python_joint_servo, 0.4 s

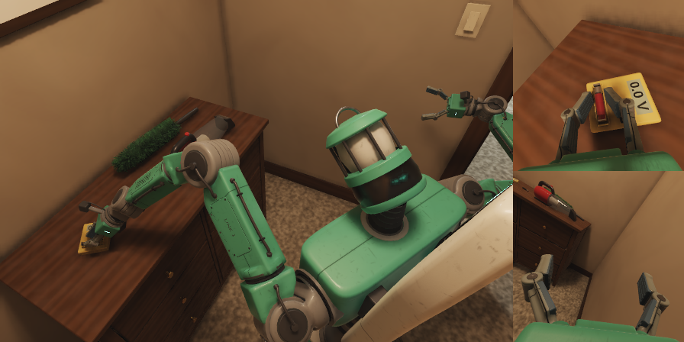R joints 123 121 75 103 147 55 -82, 372 -625 156, 83 55 -11, 56 -78 29, 116. L joints 128 -6 -35 94 136 13 97, 579 614 47, 29 70 -65, 92 -38 0, 21. Torso joints 155. Base. Camera -162 432 887, 60 -34 -73, -54 -84 -4
right.servo_j([2.143, 2.107, 1.306, 1.798, 2.569, 0.968, -1.437])
right.gripper.move(0.116)
left.servo_j([2.231, -0.102, -0.618, 1.646, 2.381, 0.227, 1.699])
left.gripper.move(0.021)
torso.move(0.155)
base.move(0.000, 0.000, 0.000)

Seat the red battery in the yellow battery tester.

left.servo_j([2.253, -0.084, -0.607, 1.637, 2.374, 0.247, 1.678])
left.gripper.move(0.000)
